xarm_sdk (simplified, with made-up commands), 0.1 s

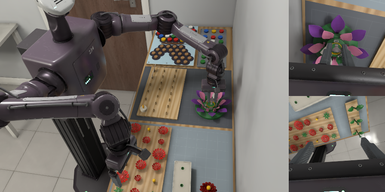R 442 -309 377, 0 0 -100, 0 -100 0, 110. L 582 300 111, 1 -6 -100, -95 -31 1, 21. Base. Camera 756 -654 1191, -35 59 -73, 91 40 -11
right.set_servo_cartesian([441.5, -308.9, 377.4, -179.9, 0.1, 0.0])
right.set_gripper_position(850)
left.set_servo_cartesian([581.5, 300.3, 110.7, 179.6, -3.4, -72.0])
left.set_gripper_position(165)
base.move(0.0, 0.0, 0.0)

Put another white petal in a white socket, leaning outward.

right.set_servo_cartesian([441.0, -308.5, 377.7, -179.9, 0.1, 0.0])
left.set_servo_cartesian([581.1, 300.8, 108.6, 179.5, -3.6, -72.2])
left.set_gripper_position(140)
base.move(0.0, 0.1, 0.0)
